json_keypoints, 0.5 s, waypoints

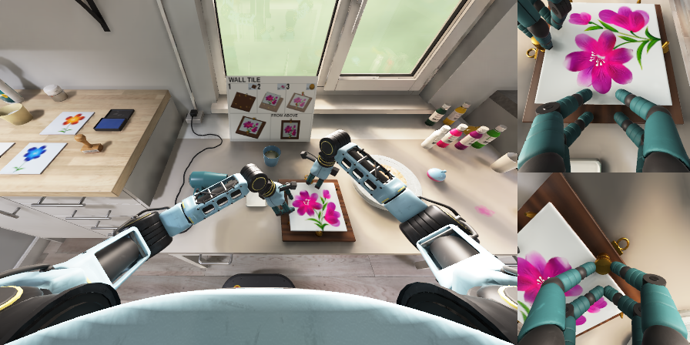R 498 -232 52, 0 0 -100, 81 -59 0, 18, tips 18 -18 131, 19 16 131, -19 6 127, -19 -7 127. L 404 -109 40, 0 -56 -83, -100 0 0, 30, tips 19 23 131, 19 -23 131, -19 -23 131, -19 23 131. Base. Head 0 55. Camera 124 0 653, 57 0 -82, 0 -100 0
{"right": {"points": [497.2, -232.0, 171.7, 482.2, -220.7, 51.6, 513.0, -243.1, 51.7], "thumb": [18.4, -18.0, 130.6], "index": [18.6, 16.3, 130.7], "middle": [-18.6, 5.8, 127.1], "ring": [-18.6, -6.6, 127.1]}, "left": {"points": [404.3, -41.7, 139.7, 379.0, -108.8, 40.3, 429.1, -108.9, 40.2], "thumb": [18.8, 23.2, 130.8], "index": [18.6, -23.1, 131.3], "middle": [-18.6, -23.1, 131.2], "ring": [-18.6, 23.1, 131.3]}, "base": [0.0, 0.0, 0.000], "head": [-0.001, 0.960]}

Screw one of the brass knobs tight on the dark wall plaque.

{"right": {"points": [491.4, -223.4, 171.0, 487.3, -212.0, 51.0, 495.2, -234.3, 51.0], "thumb": [18.4, -8.0, 127.5], "index": [18.6, 0.6, 124.5], "middle": [-18.6, 0.9, 124.4], "ring": [-18.6, -1.6, 124.6]}, "left": {"points": [404.3, -41.4, 133.7, 378.6, -108.3, 34.2, 428.5, -108.4, 33.9], "thumb": [18.8, 23.5, 131.0], "index": [18.6, -23.3, 131.3], "middle": [-18.6, -24.4, 132.1], "ring": [-18.6, 23.1, 130.3]}, "base": [-0.2, 0.7, 0.000], "head": [0.001, 0.959]}
